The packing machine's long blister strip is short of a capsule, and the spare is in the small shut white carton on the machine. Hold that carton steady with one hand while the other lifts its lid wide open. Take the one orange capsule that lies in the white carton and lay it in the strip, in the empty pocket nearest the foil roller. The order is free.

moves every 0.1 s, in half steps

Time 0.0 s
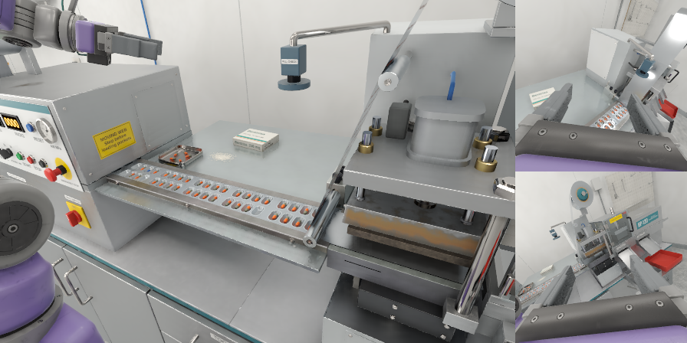C530 R455539232580507559557519420094e359482217 L450519402594529518520497402094e401476321

hold
R500502510502500504500 L504504505505504503500
R503506527504498508500 L510512514511510508500
R508510555510496514500 L521526532526518516500
R511516584515496523500 L531540549541528524496
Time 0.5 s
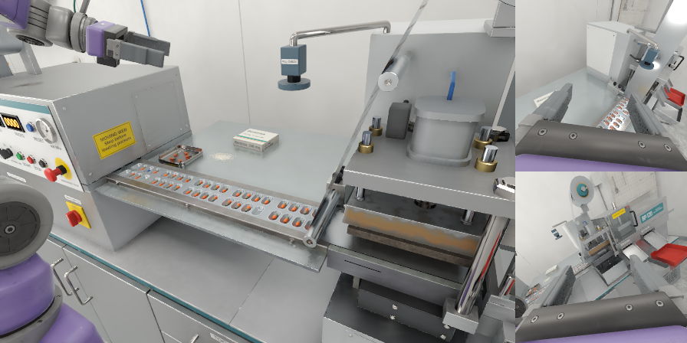C530 R456541240578510561557528423094e359482218 L453522407593535513510512401090e403476327

R514520605518496530500 L539548562551536531500
R513522612520496531500 L540554568555540534500
R514522615521494532500 L539554569556540535500
R514522615521494532500 L539554569556540535497
R514522615521494532500 L540554572556540535500
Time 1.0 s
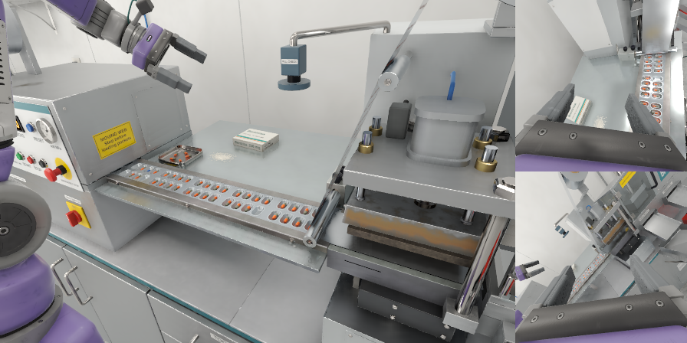C530 R460546270571520568548557433094e366481220 L464536425581559504465554424087e415480349

R511522616520494534500 L538554574556540535500
R514522615520494534500 L538554574556540535500
R514520615521494532500 L538554574557540533500
R514520615521494532500 L539558577557540533500
R514520615521496532500 L541566581559540534497
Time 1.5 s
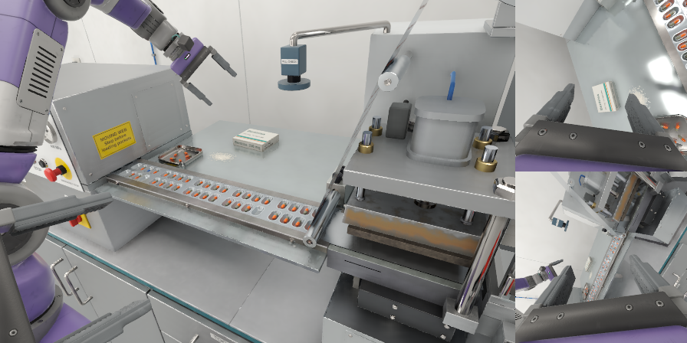C530 R464552301560526576530581449094e385483225 L474551445562578513426563478087e428490363

R514520615521496532500 L543572584558538536497
R514518615521494532500 L545574586556538535500
R514518615521494532500 L544574587557540533500
R514518615521494532500 L542572589559540534500
R515518614520496531500 L542572586559540534500
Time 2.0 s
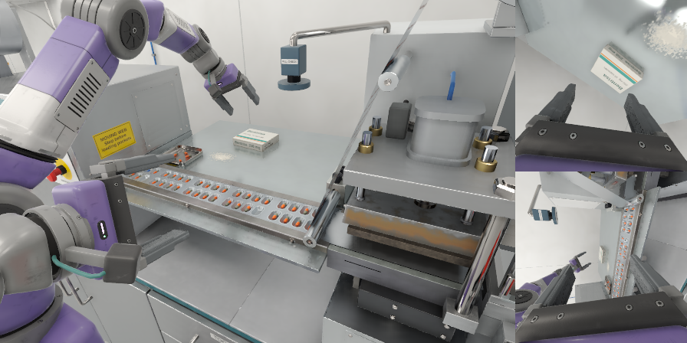C530 R467557329549527583508593465094e406490236 L485569465546582533412537531084e441504375

R516516609521496529500 L541574581557540533500
R514514588517496524500 L533568565545530527500
R510508559513498516500 L519558543528518515500
R505502531507498507500 L507548525516508509500
R502500511503500502500 L501546516509504504500
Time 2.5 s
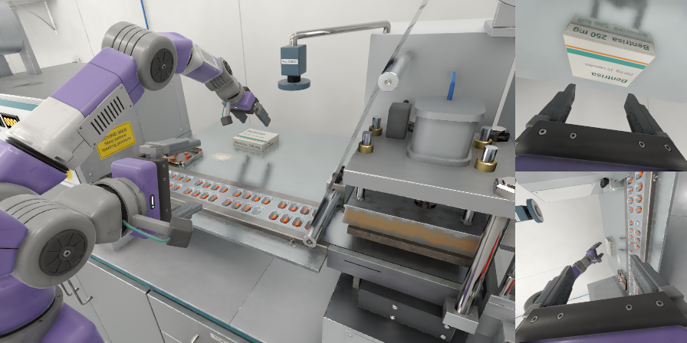C530 R469560349541524588490597478094e419499245 L493586480540577550419503559084e447519382

L504540508506504502500
L503528507504502501500
L499514504
hold
hold
hold
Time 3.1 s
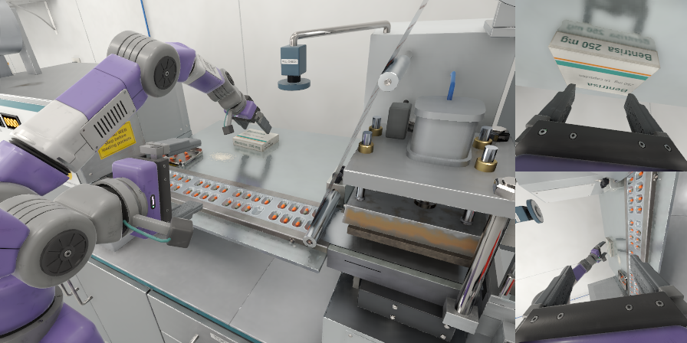C530 R470560349541524588490597478094e419499246 L494592481540575552420500560084e448522384

L502502497499500502500
L502504494498498503500
L503508492495498504500
L502510494
L503510495
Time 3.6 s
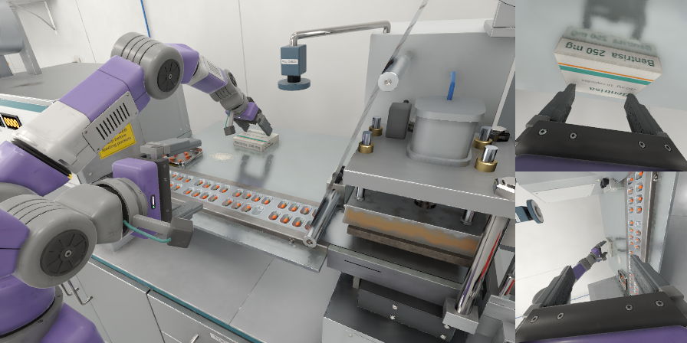C530 R470560349541524588490597478094e419499246 L494594480538578551420500560084e449523384

L501510498
L501512498
L500514500
L500500500
hold
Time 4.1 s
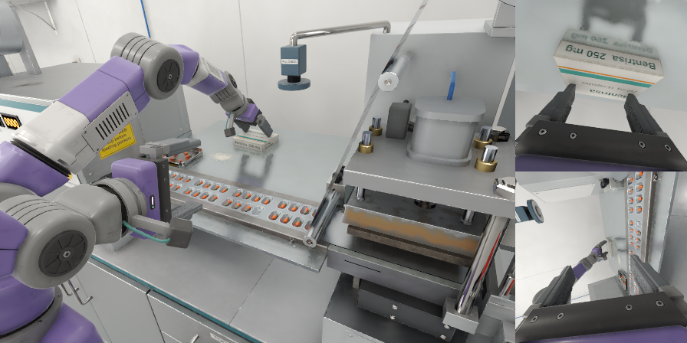C530 R470560349541524588490597478094e419499246 L494595480538577551420500560084e449523384

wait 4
L500504500
hold
hold
L502504494497500500500
L502506487496498502500
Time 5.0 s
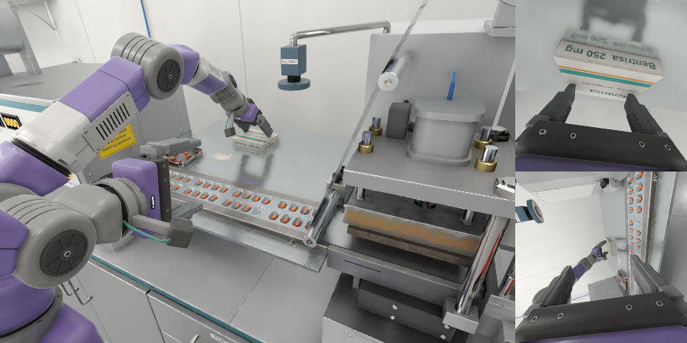C530 R470560349541524588490597478094e419499246 L494595480538577551420500560084e449523384

L502506472495496504500
L502506460492496504500
L504506446488494506500
L504506439487492508500
L505506435487492508500
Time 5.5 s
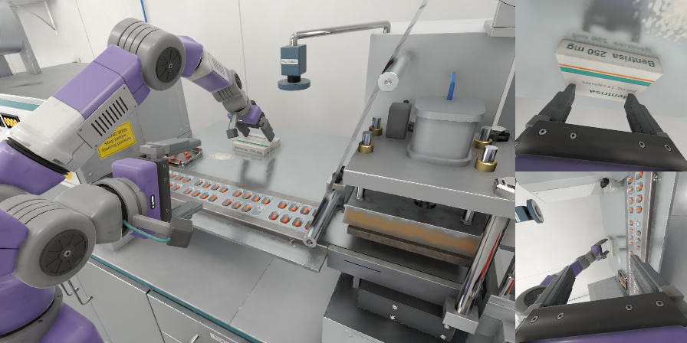C530 R470560349542524588490597478094e419499246 L495595470533582548417500557084e453517377

L501506432487492508500
L497506432487492508500
L491506433484492508500
L489506433484494508500
L487504432484496508500
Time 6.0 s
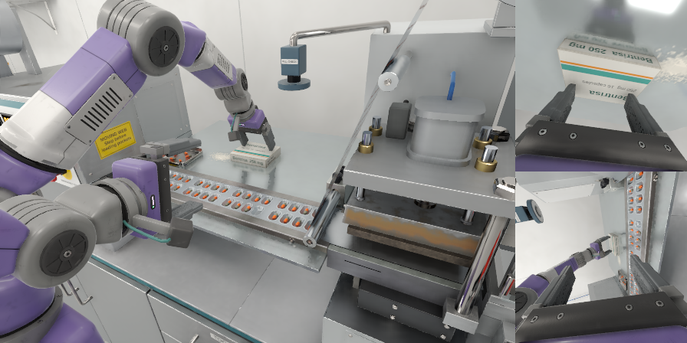C530 R470560349542524588490597478094e419499246 L494596452523589539414500550084e455509367

L487504432484498508500
L487504432484498508500
L487504432484500508500
R500500503 L487504435486500510500
R505506513 L488504440487500508500
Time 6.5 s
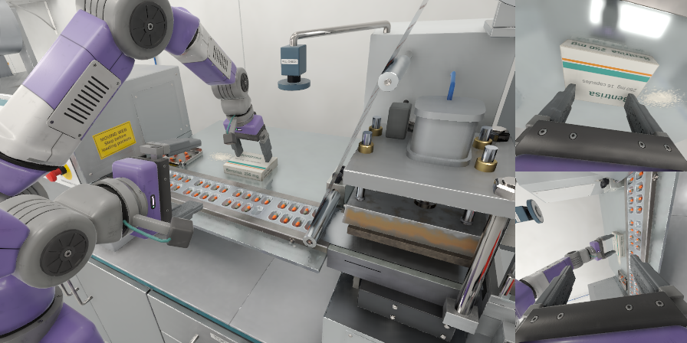C530 R470560349541524588490597478094e419499246 L490596434515595528413500550084e454502360

R511512530 L490504449488500506500
R518522557 L493504465492500504500
R525532582 L498502479495500504500
R531538595 L502492494496500502500
R531538598 L504482508496500502485
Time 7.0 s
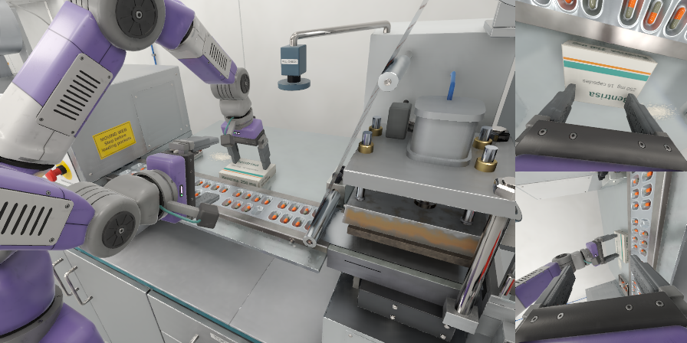C530 R475567366541524588490597478094e426507260 L489596425512597521413500550084e453499357

R531538598 L504486525488500506500
R531538598 L505498538476500513468
R531540598 L506506546470500518500
R530538590 L506506546470502518460
R520528561 L503504537474502513500
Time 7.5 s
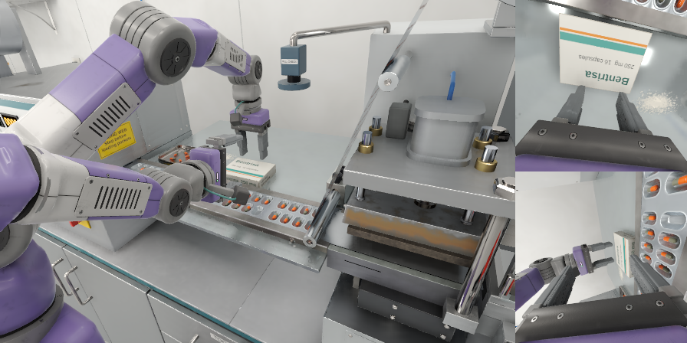C530 R484577391541524588490597478094e430525281 L490595435500600502413499550047e460516369

R511518533 L504500530479500509500
R508512520 L503502524481500509500
R509514521 L500516514487502508500
R511520525 L499532504
R511520525 L497526493
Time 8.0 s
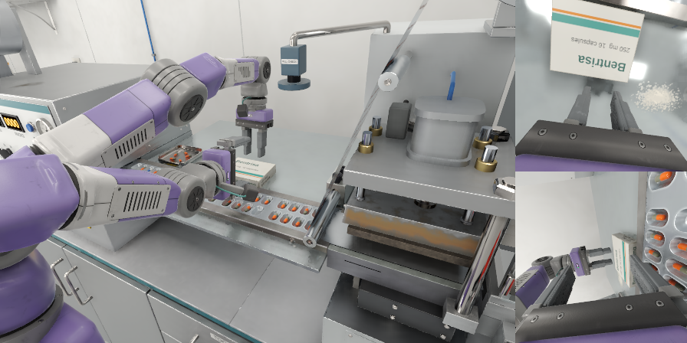C530 R486582399541524588490597478094e430535287 L490598440492599488414500551036e458536382

R510518524 L492512484
R508514520 L490500483
R505512513 L490498483
L494500488
R502502501
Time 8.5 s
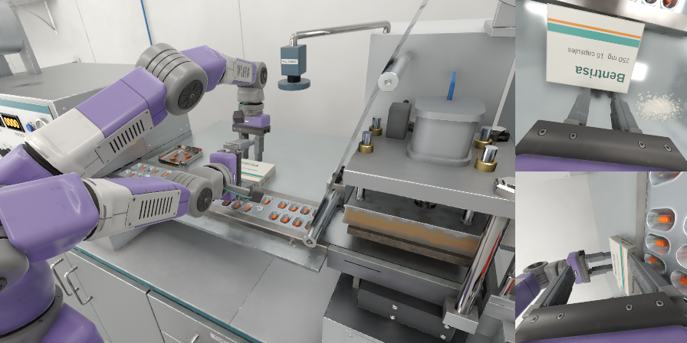C530 R488585403541524588490597478094e430542291 L488600436493599488414500551036e460528377

hold
hold
hold
L500500497
L498500496
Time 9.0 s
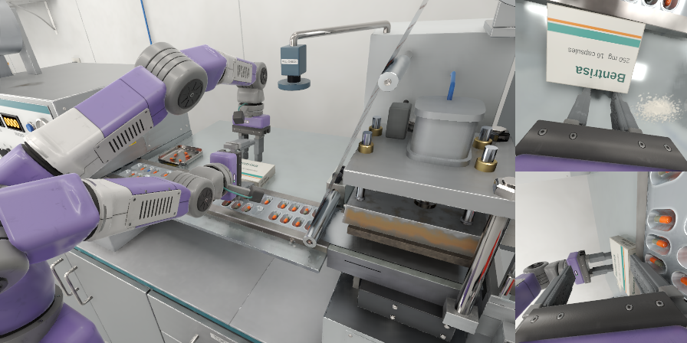C530 R488585403542524588490597478094e430542291 L488600436493599488414500551036e460528377

L496498495
L496498492
L495500489
L495500489
L500500500
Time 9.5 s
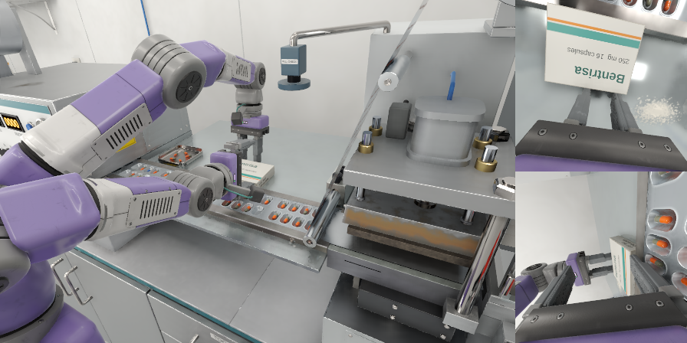C530 R489585403541524588490597478094e430542291 L487600435493599489414500551036e460525375

hold
hold
hold
hold
hold
L498502496
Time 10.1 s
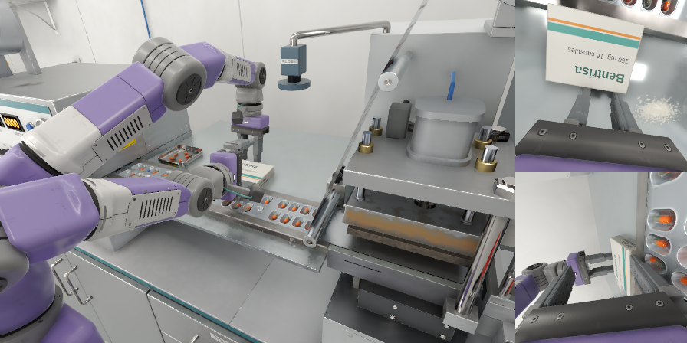C530 R488585403542524588490597478094e430542291 L487600435493599488414500551036e460526376

L496504492
hold
L496500492
hold
L495500494497498500500
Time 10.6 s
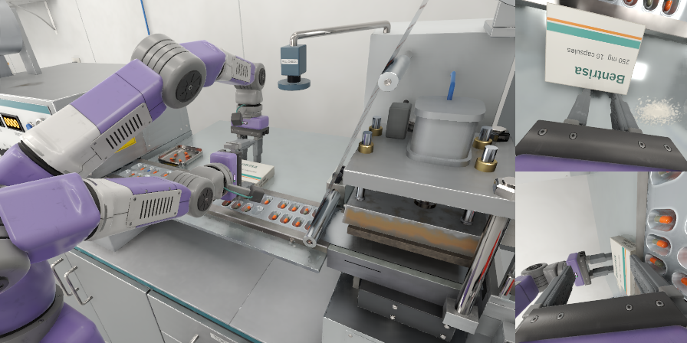C530 R489585403541524588490597478094e430542291 L487600435493599489414500551036e460525375

hold
hold
R502498501
R504498505
R504498508
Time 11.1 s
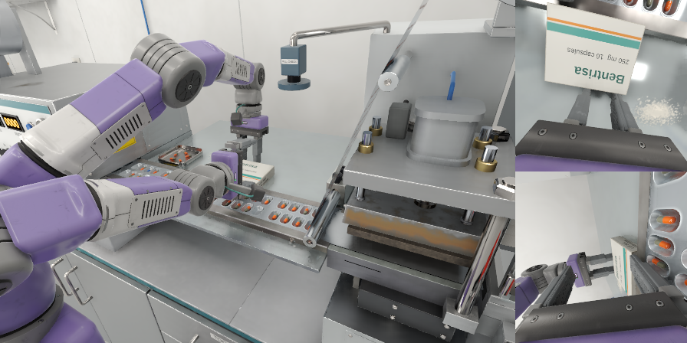C530 R489585404541524588490597478094e430543291 L487600435494599489414500550036e460525375

R506498509
R506498509
R506498509
R506498512
R500500497500500500500 L501500498500500500500
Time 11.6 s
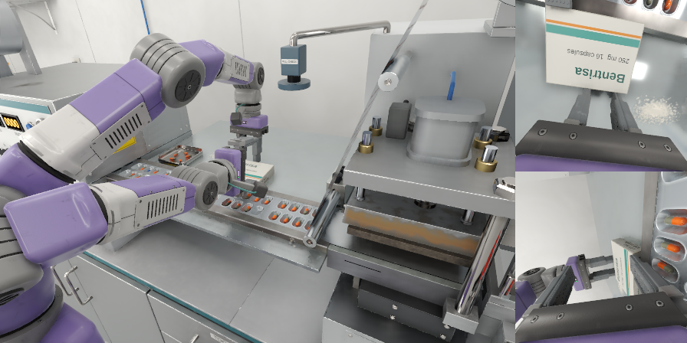C530 R490585406541526587489597477094e430548293 L487600435494599490413500549035e460525375

R496498495503500500500
hold
hold
hold
hold
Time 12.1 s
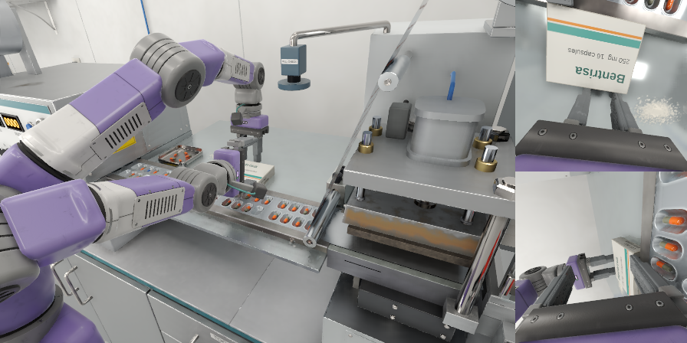C530 R490585405542525588489597478094e430546293 L487600435494599490413500550036e460524375

R499500504501498498500 L496502492496502502500
R500500507 L494504488
R501496506 L492506487495502504500
R501488506
R501478506504500498500
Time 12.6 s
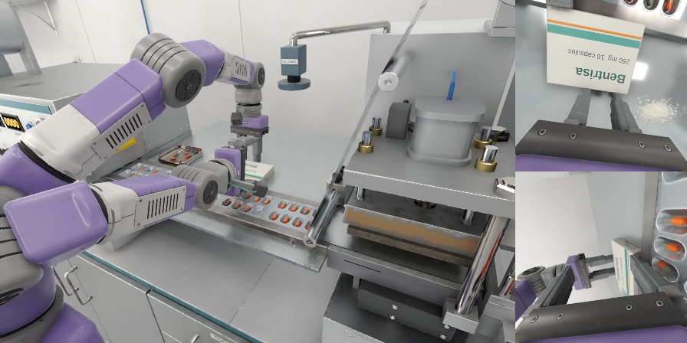C530 R490585406541526587489597476094e430547293 L487600435494599489413500550035e460524375

R501466506
R500462503512500494500
R500460503520500489500 L495504487
R500462503523498489500
R503462507523498489500
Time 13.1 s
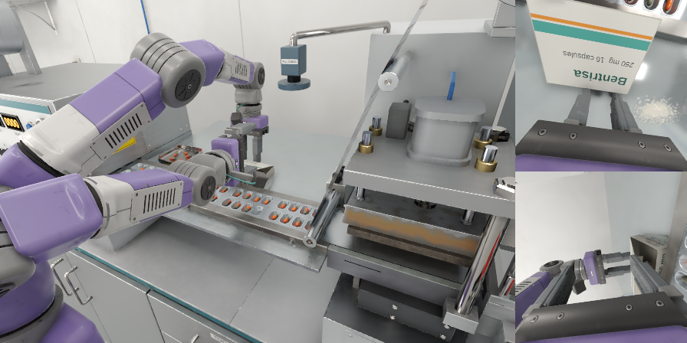C530 R491575406542513590495599488094e431544291 L487600435494599490413500550035e460524375

R504468508523500489500
R503472510523500489500
R505478511521500491500
R505480511517498493500
R505484513513498495500
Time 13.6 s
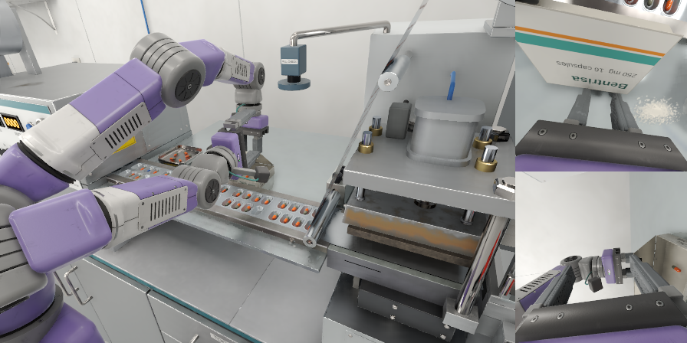C530 R492567409542495591503600504093e431549293 L487600435494599490413500550036e460524375

R507486515
R503490507504500498500
R497494498
R491492489502500501500
R490488486
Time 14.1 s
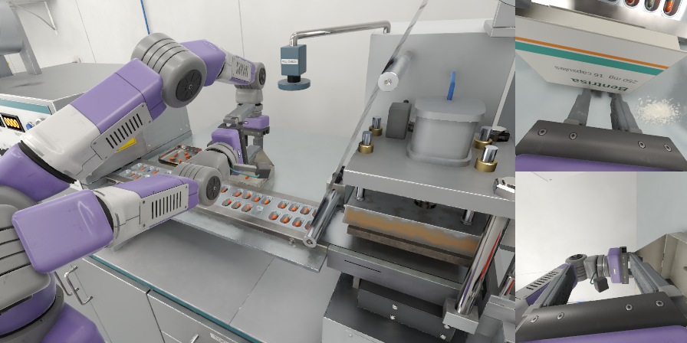C530 R492564409542493590503600506094e430550293 L488600434493599489414500550036e460524375

R494488488
R497494493
hold
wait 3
R497498498
hold
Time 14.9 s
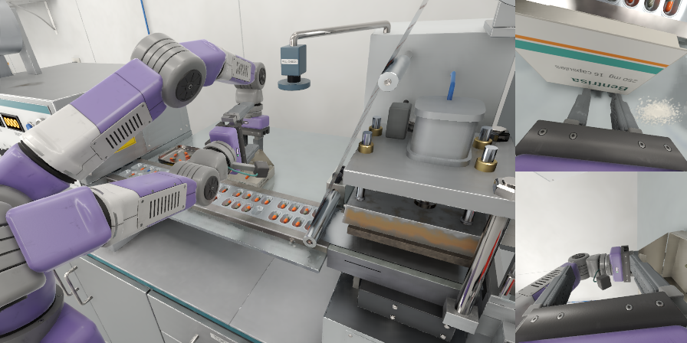C530 R491563408542492590503600507094e431548291 L488600434494599489414500551036e460524375

hold
hold
R497514498490500503500
R495532497480500508500
R496538495476500510500
